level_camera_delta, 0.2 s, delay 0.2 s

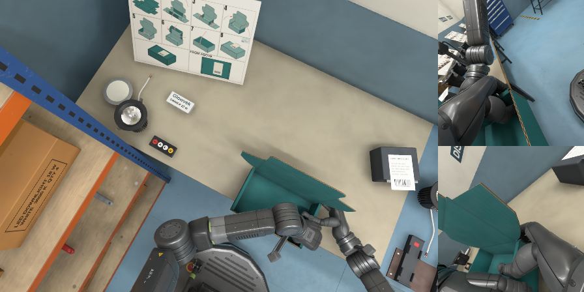R 297 932 28, -91 14 39, 41 16 90, 61, tips 19 9 125, 21 84 125, 4 84 125, -13 85 121, -27 87 109. L 269 975 -79, 0 100 0, -88 0 48, 3, tips 16 -40 122, 22 -58 125, 4 -58 124, -12 -59 121, -26 -59 109. Base. Camera 1762, 1 97 22, 100 -1 0

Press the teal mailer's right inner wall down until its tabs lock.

R506493500502501499498t478503497i500501500m500501500r500502500l500501500 L499501501500500501497t504468483i498520490m501510495r500504499l500501500 B500500500
